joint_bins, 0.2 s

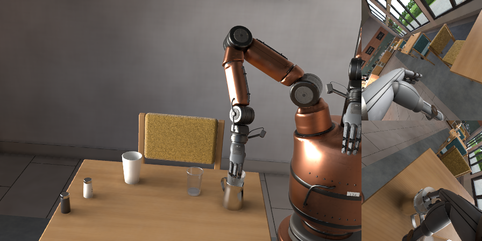R joints 95 37 54 138 -116 24 49, 274 -360 121, -27 -2 -96, 96 9 -27, 76, tips 8 -11 102, 17 63 105, 3 92 105, -10 64 103. L joints -78 47 -68 97 18 33 10, 505 -32 411, 0 0 -100, -100 0 0, 81, tips 13 10 103, 18 -89 104, 3 -89 105, -11 -90 102. Torso joints 158. Camera 1767 -134 952, -88 -27 -39, -32 95 5

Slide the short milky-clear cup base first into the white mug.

128 128 128 128 128 128 128 252 128 128 129 128 128 128 129 132 126 128 128 128 128 128 128 128 128 128 128 255 128 128 128 128 128 128 128 128 128 128 128 128 128
